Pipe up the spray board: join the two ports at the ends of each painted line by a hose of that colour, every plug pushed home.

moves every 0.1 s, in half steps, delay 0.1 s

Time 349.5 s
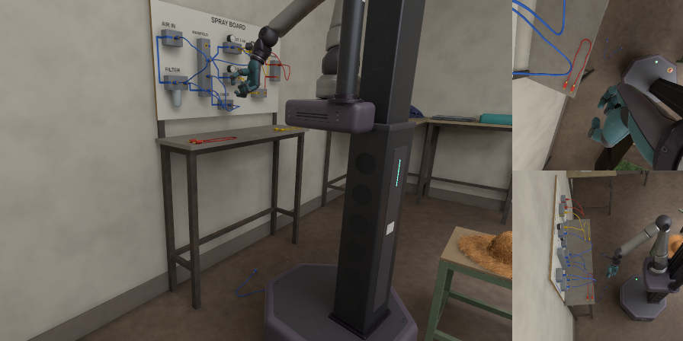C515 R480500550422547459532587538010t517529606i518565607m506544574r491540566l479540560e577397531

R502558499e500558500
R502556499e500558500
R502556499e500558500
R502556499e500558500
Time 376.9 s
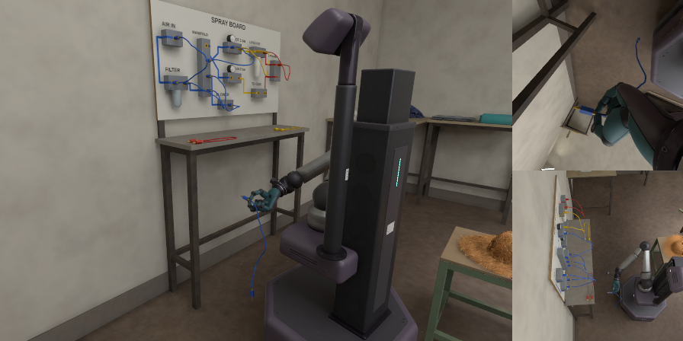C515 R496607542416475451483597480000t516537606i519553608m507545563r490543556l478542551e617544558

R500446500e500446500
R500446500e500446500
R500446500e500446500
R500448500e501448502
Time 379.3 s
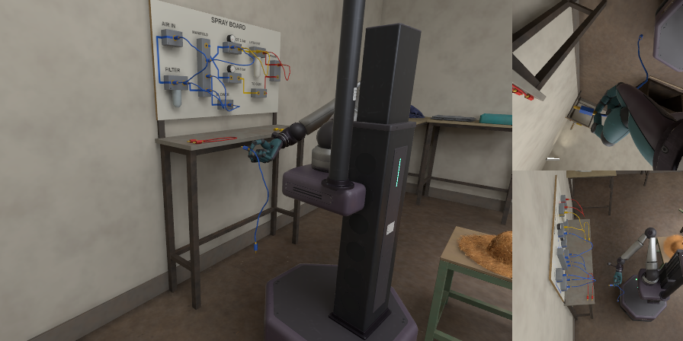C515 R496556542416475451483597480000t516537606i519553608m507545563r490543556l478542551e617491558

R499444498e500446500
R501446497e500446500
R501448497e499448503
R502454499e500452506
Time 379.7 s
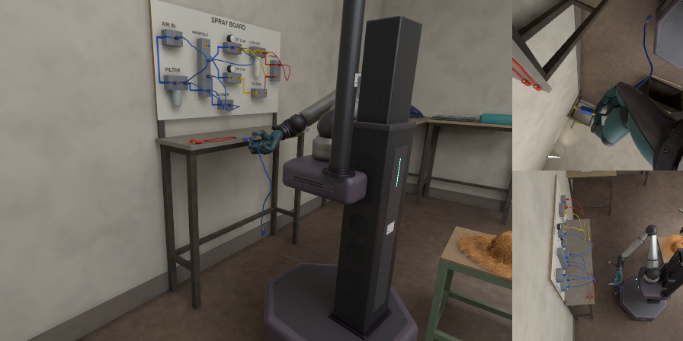C515 R496547542416475451483597480000t516537606i519553608m507545563r490543556l478542551e617483558

R500462500e499460509
R500472500e498470507
R499480498e499480503
Re500490500
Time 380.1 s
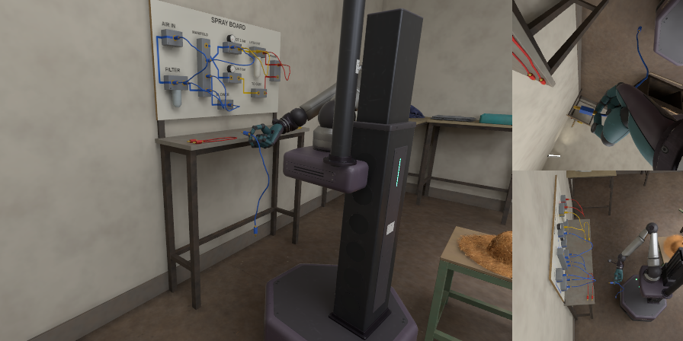C515 R496541542416475451483597480000t516537606i519553608m507545563r490543556l478542551e617476559

hold
hold
hold
hold
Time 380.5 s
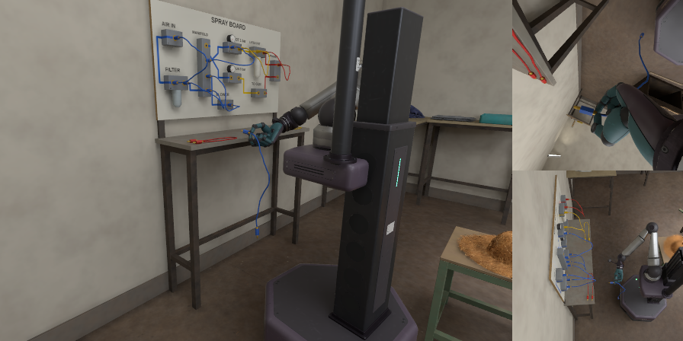C515 R496540542416475451483597480000t516537606i519553608m507545563r490543556l478542551e617475559

hold
R500492500e500490500
R500482500e500482500
R500470500e500470500
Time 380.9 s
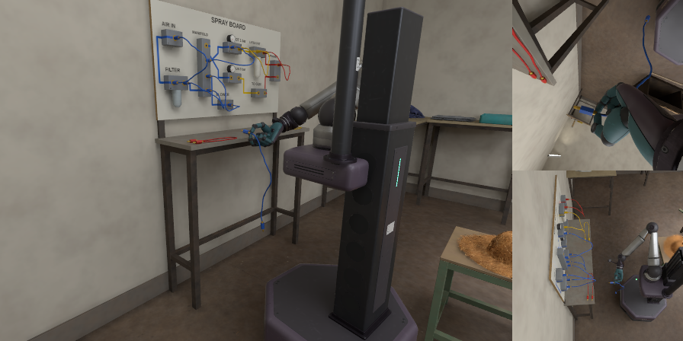C515 R496539542416475451483597480000t516537606i519553608m507545563r490543556l478542551e617474559

R501460497e500460500
R501448497e499448498
R501438497e501440496
R499430498e499432492
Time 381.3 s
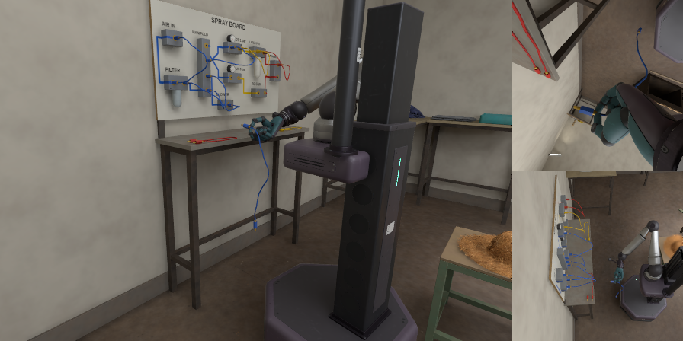C515 R496533542416475451483597480000t516537606i519553608m507545563r490543556l478542551e617469559

R500432500e500436494
R500438500e501440496
R500444500e500446500
R501446497e500446500
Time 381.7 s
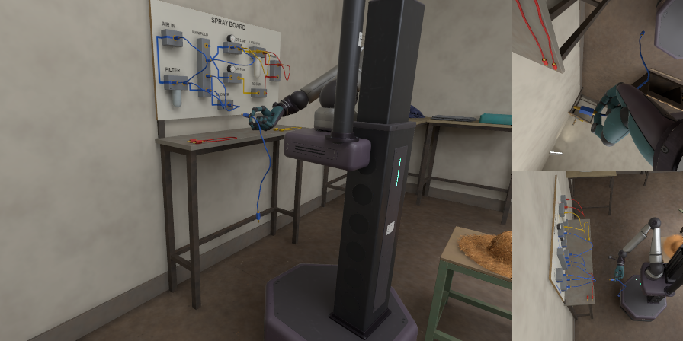C515 R496523543416475451483597480000t516537606i519553608m507545563r490543556l478542551e617459558

R501442497e500444500
R501440497e500442500
R499438498e500440500
R499440498e500442500
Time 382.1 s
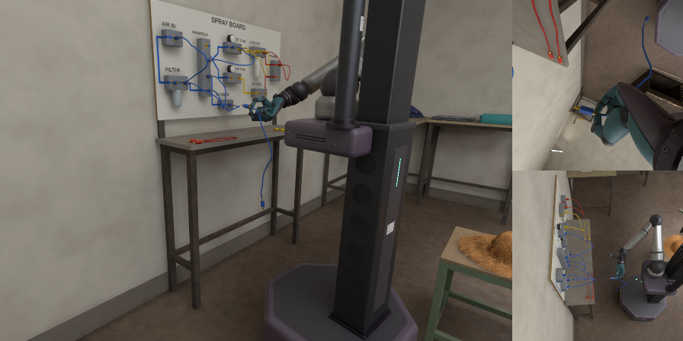C515 R496514542416475451483597480000t516537606i519553608m507545563r490543556l478542551e617450558

R499444498e500444500
R500446500e500446500
R502446499e500446500
R502446499e501446502
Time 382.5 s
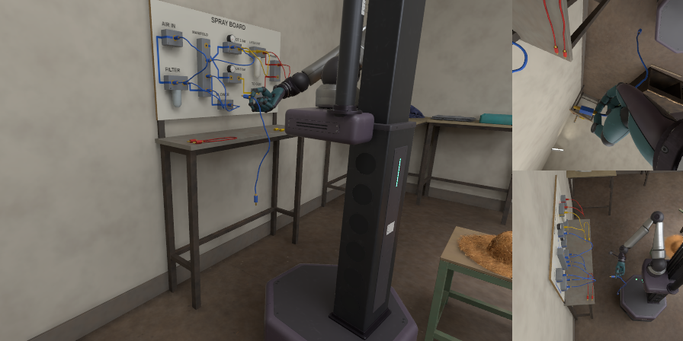C515 R496505542416475451483597480000t516537606i519553608m507545563r490543556l478542551e617441558

R501442497e501442502
R499440498e501440502
R499438498e500438500
R499438498e500440500
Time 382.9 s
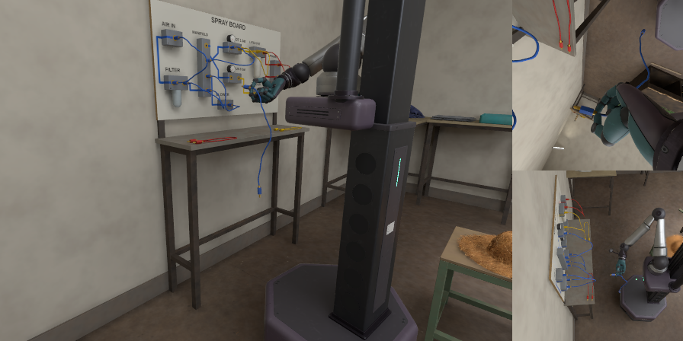C515 R496496542416475451483597480000t516537606i519553608m507545563r490543556l478542551e617432558

R499438498e500440500
R499440498e500442500
R501442497e500442500
R502442499e500442500
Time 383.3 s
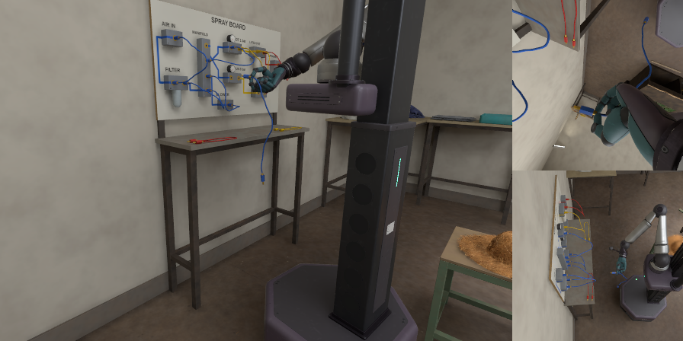C515 R496487542416475451483597480000t516537606i519553608m507545563r490543556l478542551e617423558

R502440499e500440500
R500440500e500440500
R499442498e500442500
R499444498e500444500
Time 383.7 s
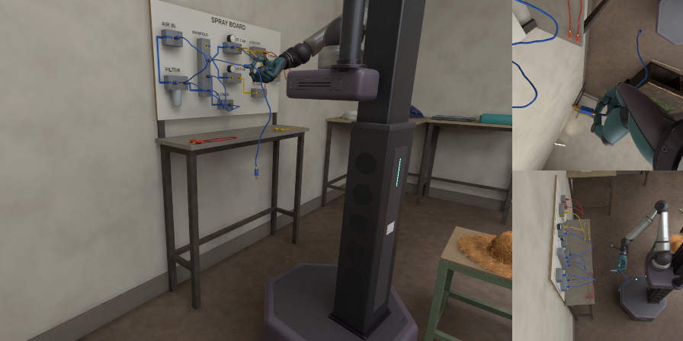C515 R496477543416475451483597480000t516537606i519553608m507545563r490543556l478542551e617414558

R499446498e501448502
R501452497e500452506
R501462497e501462508
R501476497e500474506
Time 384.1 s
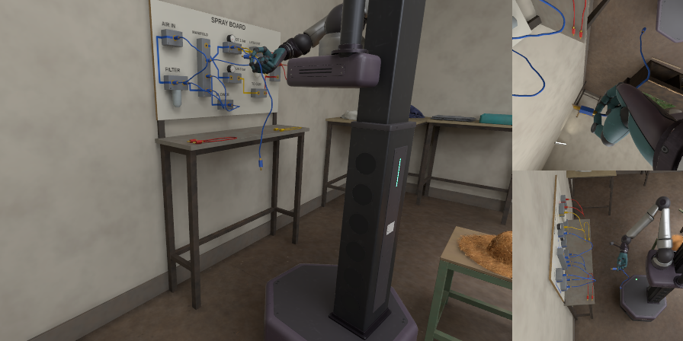C515 R496469542416475451483597480000t516537606i519553608m507545563r490543556l478542551e617405558

hold
hold
hold
R500496500
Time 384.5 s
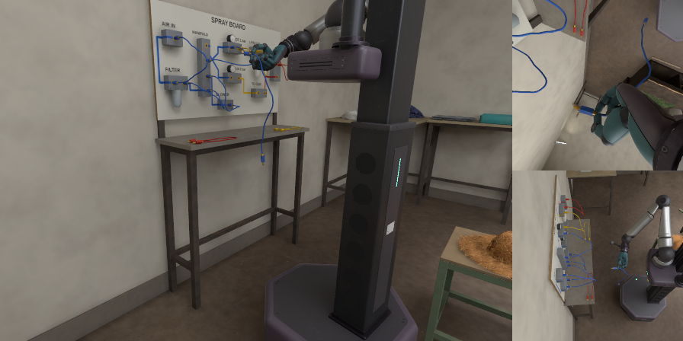C515 R496467542416475451483597480000t516537606i519553608m507545563r490543556l478542551e617402559

hold
hold
hold
B500499500
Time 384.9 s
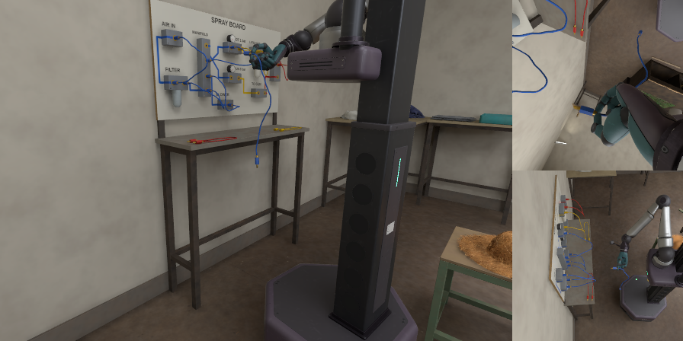C515 R496467543416475451483597480000t516537606i519553608m507545563r490543556l478542551e617402559

B503494500
B507485500
B511475500
B515466500
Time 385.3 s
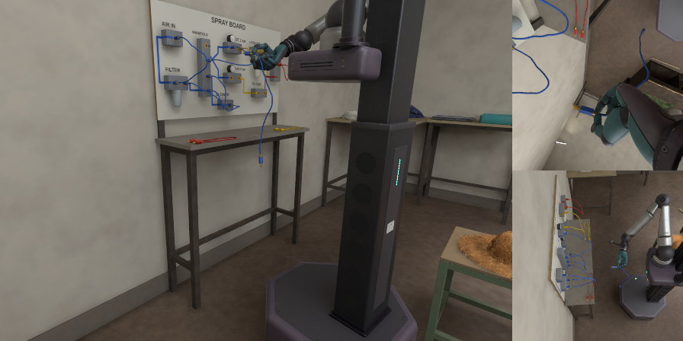C515 R497467546416476451483597480000t516537606i519553608m507545563r490543556l478542551e618402562

B519457500
B523450500
B525445500
B527442500
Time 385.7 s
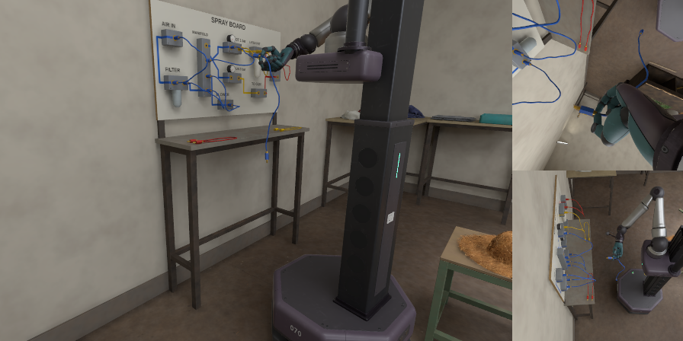C515 R504467562416475451483597480000t516537606i519553608m507545563r490543556l478542551e626402579

B528439500
B528438500
B528439500
B527441500
